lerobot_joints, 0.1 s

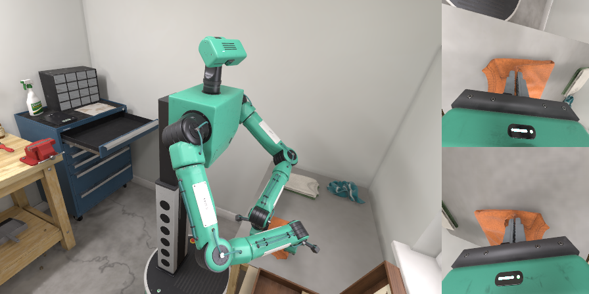R joints 36 26 -63 87 63 -63 -134, 538 -33 857, 0 48 -88, 0 -88 -48, 2. L joints 57 -1 -107 86 59 -103 97, 381 -30 859, 0 48 -88, 0 88 48, 5. Torso joints 821. Base. Camera 457 -887 1740, -31 83 -47, 91 40 10
{"right_j1.pos": 36.0, "right_j2.pos": 26.0, "right_j3.pos": -63.0, "right_j4.pos": 86.9, "right_j5.pos": 62.9, "right_j6.pos": -63.2, "right_j7.pos": -134.1, "right_grip.pos": 2, "left_j1.pos": 56.7, "left_j2.pos": -1.1, "left_j3.pos": -107.0, "left_j4.pos": 85.6, "left_j5.pos": 59.5, "left_j6.pos": -102.5, "left_j7.pos": 96.5, "left_grip.pos": 5, "t1.pos": 820.6, "forward.pos": 0.0, "left.pos": 0.0, "turn_left.pos": 0.0}

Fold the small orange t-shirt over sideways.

{"right_j1.pos": 35.8, "right_j2.pos": 26.2, "right_j3.pos": -63.0, "right_j4.pos": 86.7, "right_j5.pos": 63.0, "right_j6.pos": -62.9, "right_j7.pos": -134.5, "right_grip.pos": 4, "left_j1.pos": 56.4, "left_j2.pos": -1.4, "left_j3.pos": -107.2, "left_j4.pos": 85.0, "left_j5.pos": 59.3, "left_j6.pos": -102.4, "left_j7.pos": 96.5, "left_grip.pos": 4, "t1.pos": 820.6, "forward.pos": 0.0, "left.pos": -0.2, "turn_left.pos": 0.0}
